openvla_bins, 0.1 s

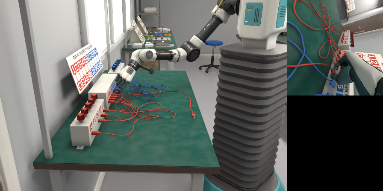R -128 -25 1383, -54 78 31, -12 30 -95, 2, tips 15 37 124, 16 62 126, 7 45 63, -11 43 56, -22 42 51. Base. Camera 507, -1 -94 -35

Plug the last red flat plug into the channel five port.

128 128 128 128 128 128 0 128 128 128 128 128 128 128 128 128 128 128 128 128 128 128 128 128 128
